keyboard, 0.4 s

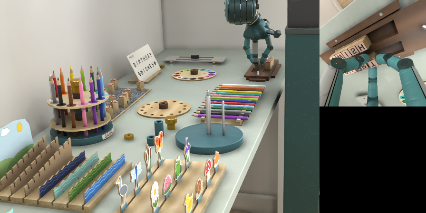R 332 471 1916, 5 99 15, -97 8 -21, 17, tips 0 -17 152, 14 8 152, -15 9 153. Base. Camera 515, -2 31 95, 100 6 0

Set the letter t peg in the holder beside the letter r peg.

> d3 w9 x15
